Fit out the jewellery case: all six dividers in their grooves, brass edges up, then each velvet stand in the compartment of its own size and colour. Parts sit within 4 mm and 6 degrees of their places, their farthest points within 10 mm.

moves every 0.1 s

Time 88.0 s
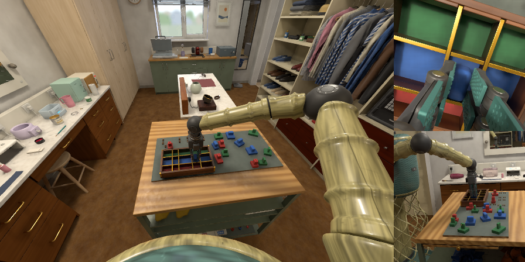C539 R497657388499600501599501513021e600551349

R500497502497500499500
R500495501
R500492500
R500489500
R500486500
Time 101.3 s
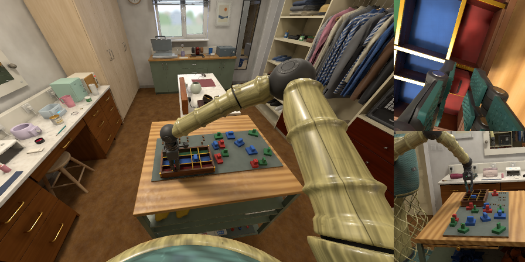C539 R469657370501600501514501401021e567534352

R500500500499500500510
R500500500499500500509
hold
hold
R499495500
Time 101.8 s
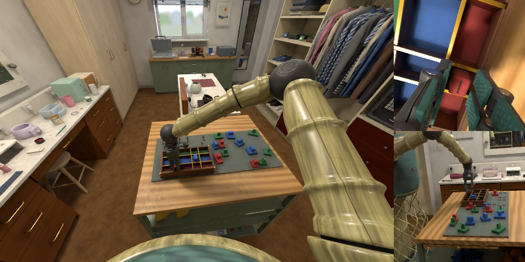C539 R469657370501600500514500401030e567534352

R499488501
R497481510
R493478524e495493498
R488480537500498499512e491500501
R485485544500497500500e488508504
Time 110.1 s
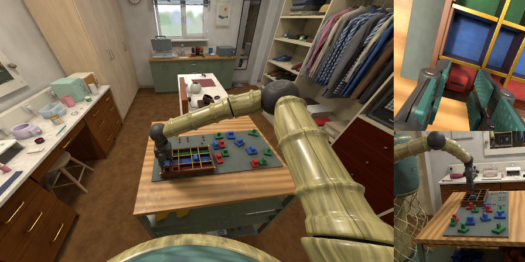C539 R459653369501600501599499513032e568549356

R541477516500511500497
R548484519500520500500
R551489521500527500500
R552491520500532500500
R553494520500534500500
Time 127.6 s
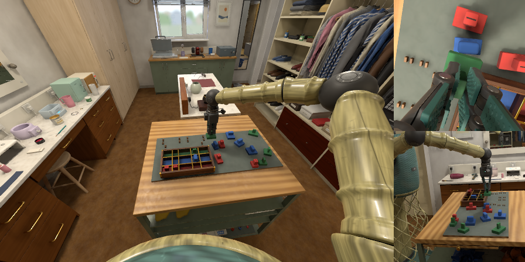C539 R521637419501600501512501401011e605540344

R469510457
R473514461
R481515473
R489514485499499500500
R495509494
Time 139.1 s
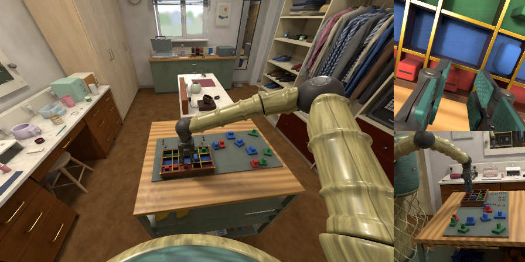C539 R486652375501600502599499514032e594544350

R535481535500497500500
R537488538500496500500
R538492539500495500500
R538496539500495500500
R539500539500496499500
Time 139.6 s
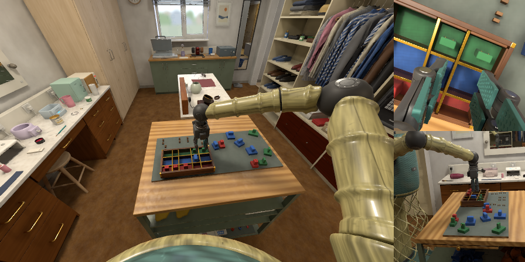C539 R507644396500600501598500522040e607545345

R539505538500496499500
R538508538500495500500
R536512537500496500500
R534516535500497499500
R526518526
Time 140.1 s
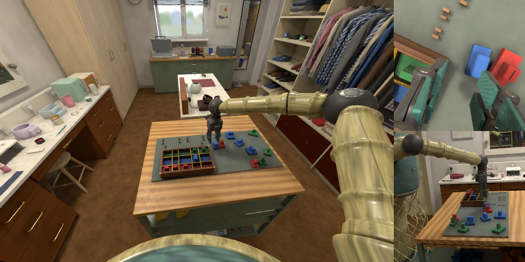C539 R527649416500600500596500529040e613553344

R515517515501499499500
R506513506
R501506502
R499501500
hold
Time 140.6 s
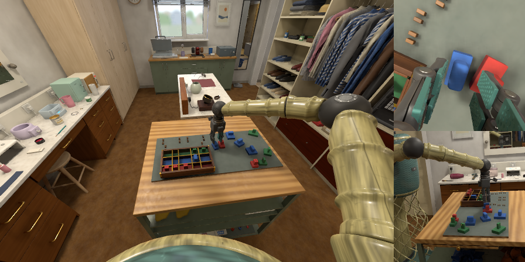C539 R532655421501600500595499530040e614556344

hold
R499503500500500501494
R498507500500499501500
R499510500
R499510500
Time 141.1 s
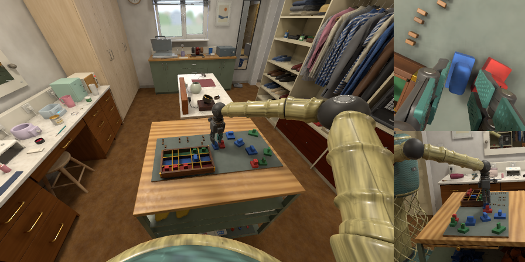C539 R531656421500600500595500531034e613558345

R499509499
R499508499
R500506500
R500504500
hold
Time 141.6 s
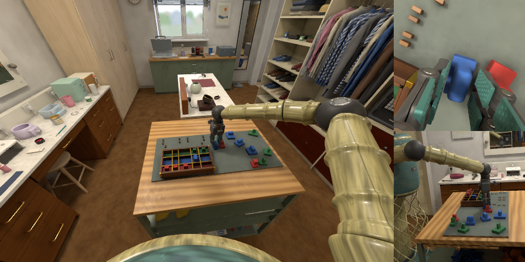C539 R531661421500600500595500531034e613560345

hold
R499499500501500500466
hold
R500500500500500500500
hold
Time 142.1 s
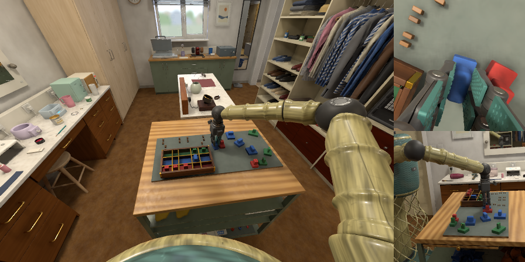C539 R531661421500600501595500531021e613560345

hold
hold
R500492500
R499482499
R496469498
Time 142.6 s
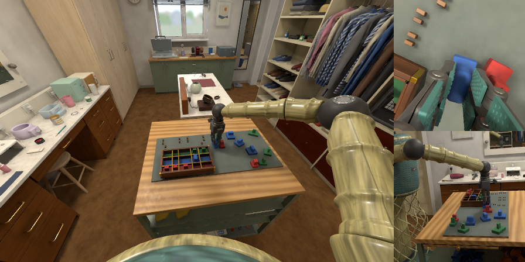C539 R531656420500600501595500531021e614558344

R492462495
R484460491
R474463485
R465471480500502500500
R460481477499503500500
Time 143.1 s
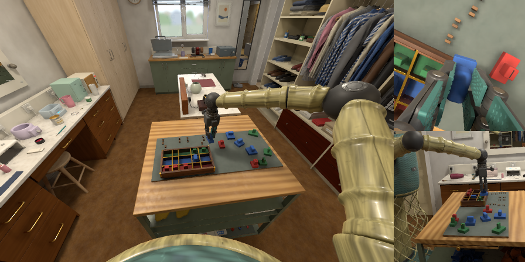C539 R520639414500600502595500530021e611547344

R457488476499504500500
R456492475500505500500
R456495475500505500500
R456498474500504500500
R455502474500504500500
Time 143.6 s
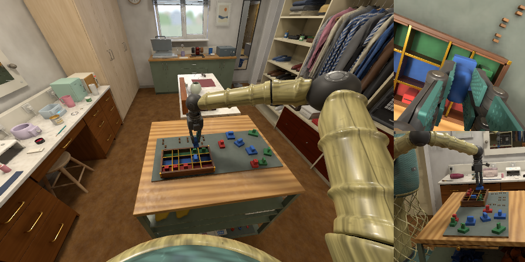C539 R495635399501600501598499521021e598541348

R456505475500504501500
R456508475499504501500
R458510475499504500500
R460512476500504500500
R464513479
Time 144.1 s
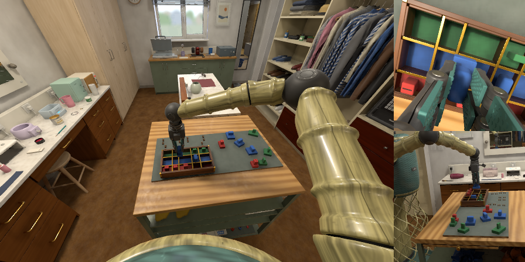C539 R472640386501600501599499514021e581541352

R476513486
R488513493
R496508498
hold
hold
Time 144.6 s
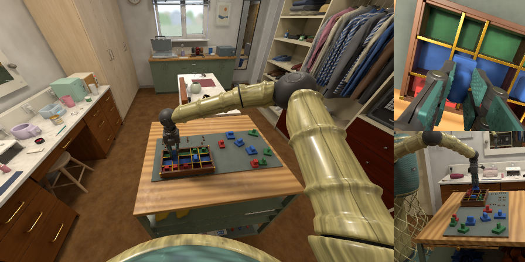C539 R467644383500600501599500514021e574543354

R500503500500501500500
R500506500
R500509500
R500509500
R500509500
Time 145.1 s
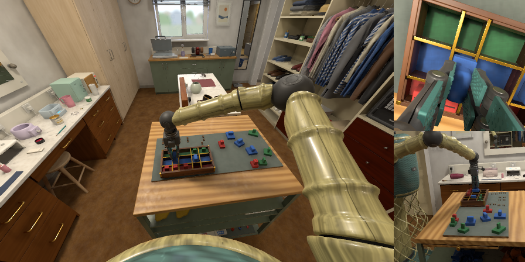C539 R467648383500600501599500513021e574545355

R500508500
R500508500
R500509500
R499511500
R499512500
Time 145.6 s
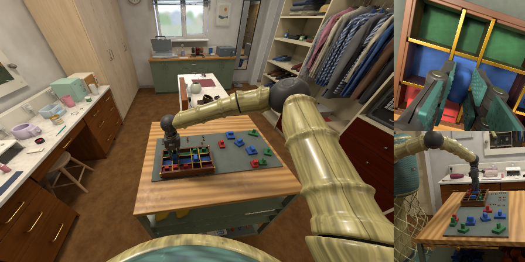C539 R467654384500600501599500513021e573548355

R500513500
R501511500
R500508499
R500505499
hold
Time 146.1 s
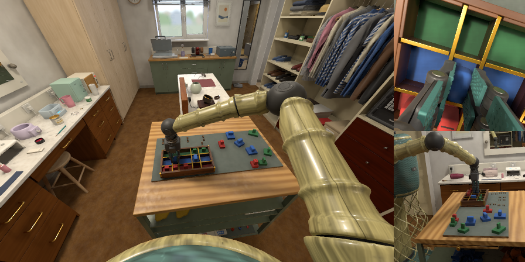C539 R467658383500600501599500513021e572551356

R500501500500500501500
hold
R500500500500500500500
R499500500500500499510
R499500500500500500509
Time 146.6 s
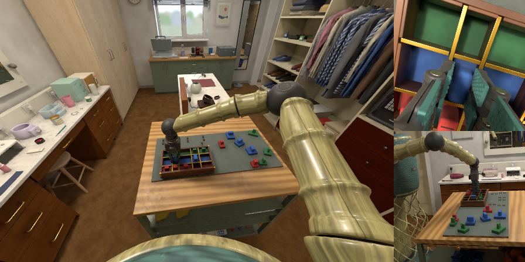C539 R467658383500600501599500513024e572551356

hold
R501500500500500500500
R500499500
R499491500
R501483501
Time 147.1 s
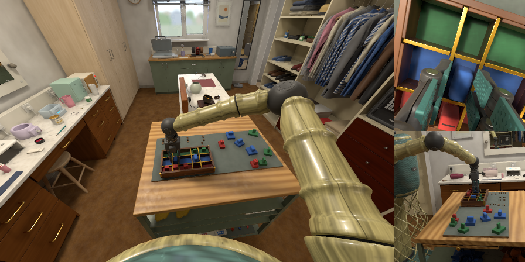C539 R467656384500600501599500513030e573550356

R511476505
R522474511
R534479518
R543487523500500500510
R547491526
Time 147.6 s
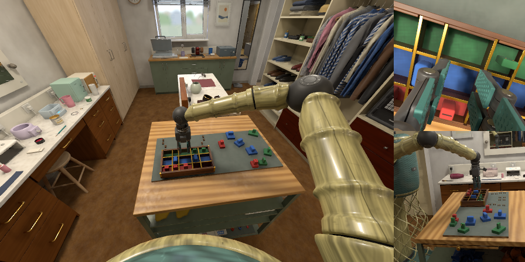C539 R481646391500600501599500513035e586545352

R547492525
R547493525
R547496525
R547499525
R548501526
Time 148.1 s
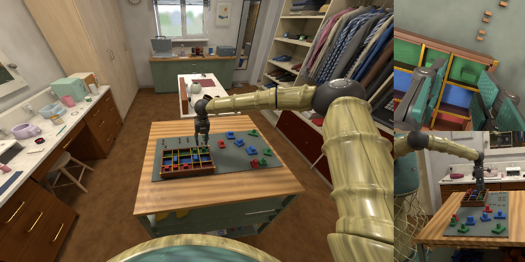C539 R506643405499600501599501513040e604546347

R547503525
R547505525500500499500
R546508525
R545510525
R542514523
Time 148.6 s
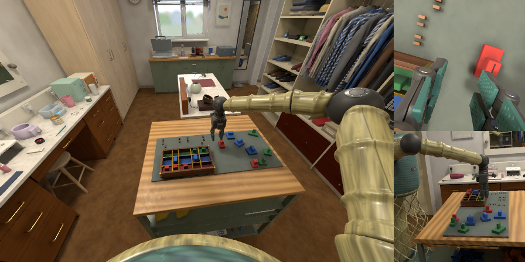C539 R534647420500600501599500513040e616551342

R537517520
R525518513
R512515506
R503509502
hold
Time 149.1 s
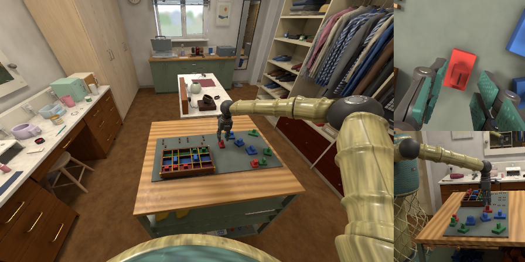C539 R543655425500600501599500513040e619556341

hold
hold
R500504500500500500494
R499508500
R499511500
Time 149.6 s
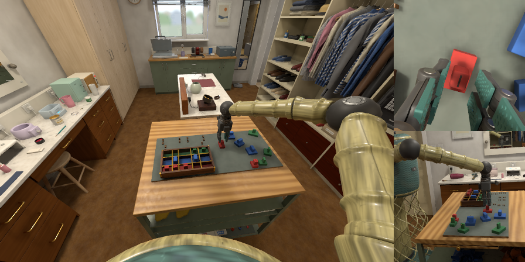C539 R543657425500600501599500513034e619557342

R499511500
R500510500
R500507500
hold
R499501500
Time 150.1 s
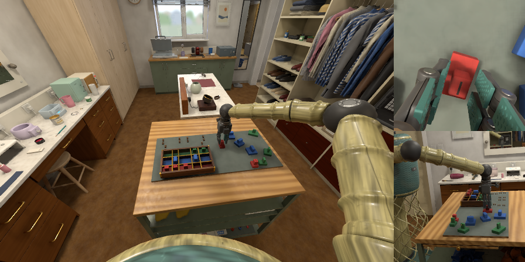C539 R543661425500600501599500513034e618559342

R499500500500500500466
hold
hold
hold
hold
hold
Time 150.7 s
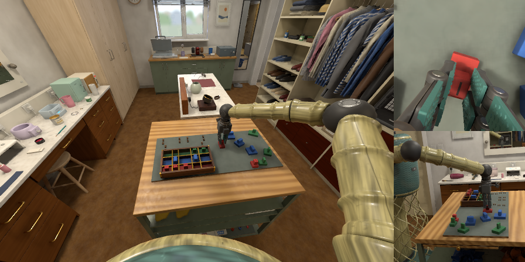C539 R543661425500600501599500513021e618560343

R500491499
R500480499
R498466496
R494458490500501500500
R488457481500507500500
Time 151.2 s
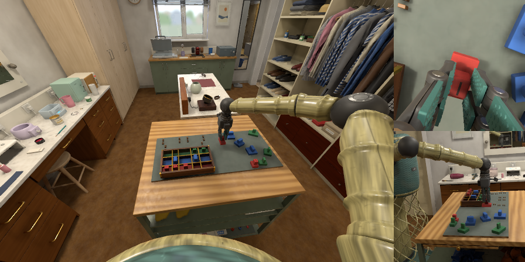C539 R542651424500600501599500513021e620552340

R482464472499513500500
R481476469499522500500
R482486470499530500500
R483493471499533500500
R482495471499533500500
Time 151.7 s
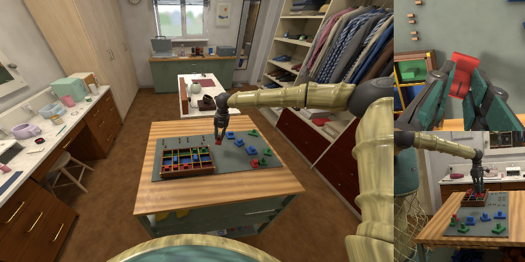C539 R534636409500600501597500475021e621540336

R482498471499533500500
R482500472500533500500
R482502471500534501500
R483503471500534501500
R483505472499533500500
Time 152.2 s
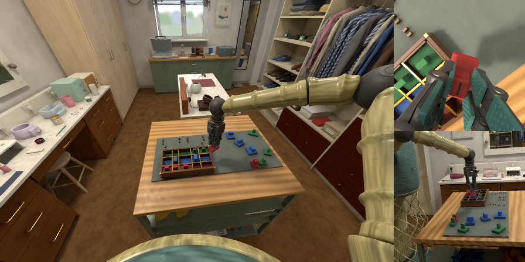C539 R523636392500600501559501419021e618532335

R482507472499533500500
R482510470500530500500
R482512470500526501500
R487513477500516501500
R492513487500506500500
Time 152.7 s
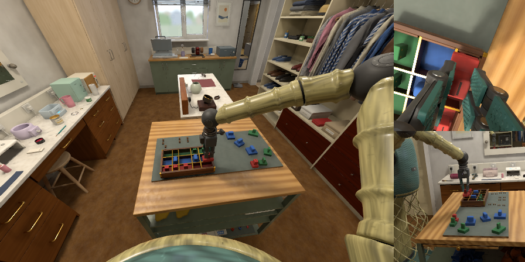C539 R515641378500600501516501401021e612527337

R496509495
hold
hold
hold
R501502500
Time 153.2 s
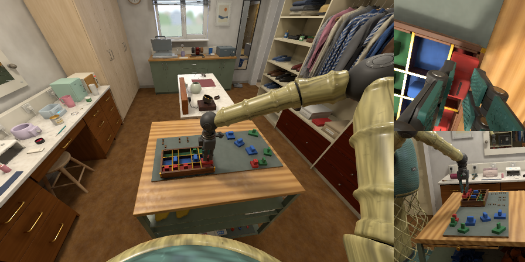C539 R514644376500600501513501401021e610528337

R502505500
R501508500
R500510499
R500510499
R500509500
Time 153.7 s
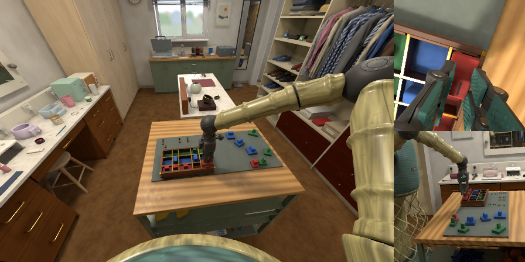C539 R514648376500600501513501401021e610530338

R499508500
R499508500
R500510500
R500512500
R500513500
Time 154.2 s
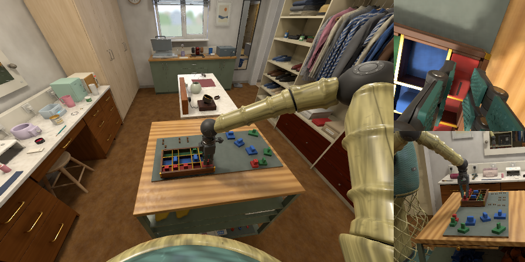C539 R514653376500600501513501401021e609533340

R500511500
R499508500
R499505500
R500502500
hold
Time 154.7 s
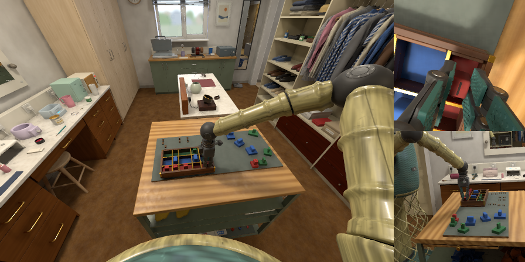C539 R514658376500600501513501401021e608535341

hold
R500501500500500500510
R500501500500500500509
hold
hold
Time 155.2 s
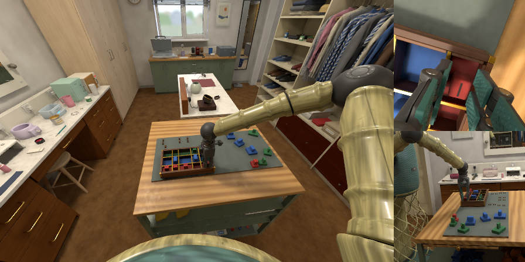C539 R514658376500600501513501401030e608535341

R500495500
R501487500
R510480501
R524475502
R536477502500500500512
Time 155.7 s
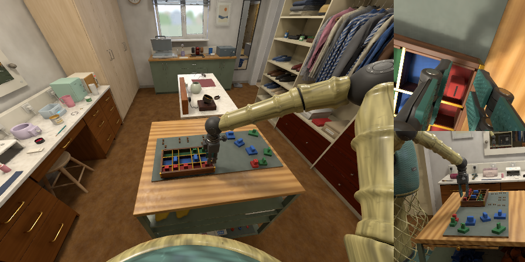C539 R521649377500600501513501401030e614531337

R545482503500501500500e540497474
R549488504
R550491505499501500500
R550493504
R551496504500501499500
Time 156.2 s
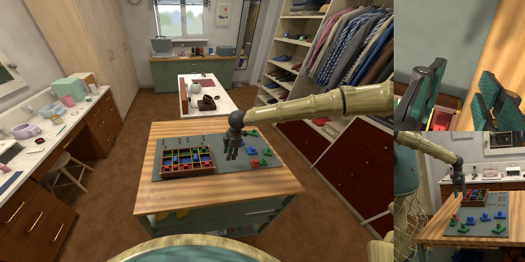C539 R545644379499600501512501401042e635531322

R551500504500501499500
R551503504500501499500
R551507504500501499500
R550509504
R547511504500501500500
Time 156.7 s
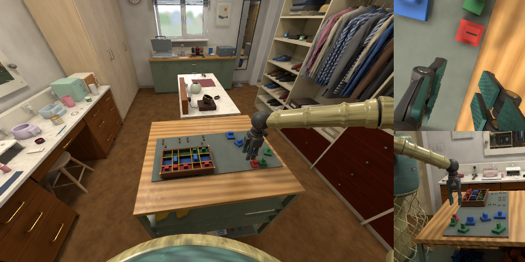C539 R575647381500600501510501401042e651535308

R543515504
R533517503500501499500
R519516501
R507511501
R501505500
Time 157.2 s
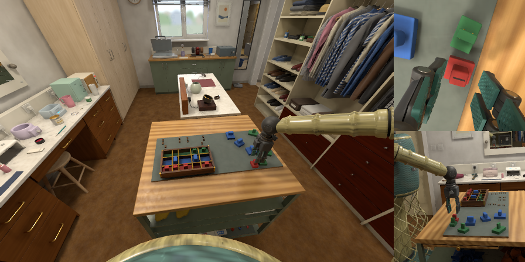C539 R588654382500600501509501400042e657541302

hold
hold
hold
R499503500500500500494
R499507500
